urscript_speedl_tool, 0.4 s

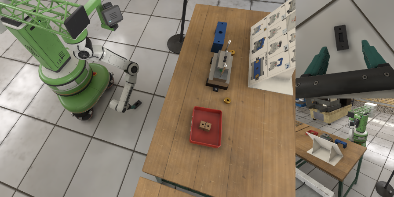R -276 1421 733, 42 80 42, 72 -1 -70, 74. Base. Camera 1561, -7 87 48, 100 8 0

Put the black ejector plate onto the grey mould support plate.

speedl(in_tool([-0.068, -0.031, 0.099, -0.01, 0.11, 0.02]), a=5)
rq_move(54)
set_base([0.000, 0.000, 0.000])
